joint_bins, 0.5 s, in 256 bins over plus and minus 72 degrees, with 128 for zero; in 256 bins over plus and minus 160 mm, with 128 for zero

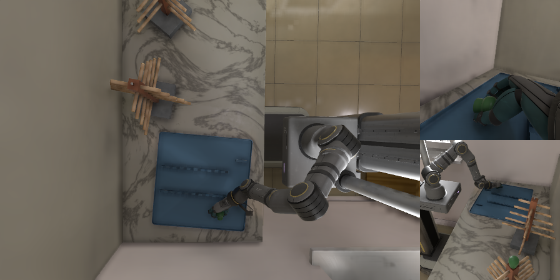R joints -45 51 -10 116 -6 -51 57, 451 335 33, 12 68 -72, 97 7 22, 22, tips 15 12 105, 18 45 100, 3 48 98. Torso joints 570. Base. Camera 514 -35 1106, -3 3 -100, -100 -1 3

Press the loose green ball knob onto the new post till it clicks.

128 128 128 128 128 128 128 28 128 121 128 128 133 130 127 132 130 128 128 128 128
